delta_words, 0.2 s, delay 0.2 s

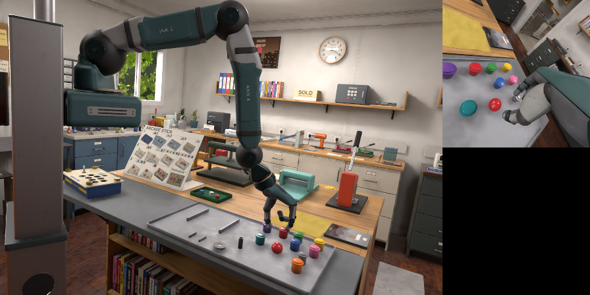R 203 355 813, -1 100 0, 100 1 0, 24, tips 15 20 124, 15 74 125, 7 43 74. Base. Camera 452, 1 16 99, 100 -9 0

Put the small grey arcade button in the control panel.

R right 61 down 19 near 47 cw 4 close 1t500501500i500500500m500500500 B500500500
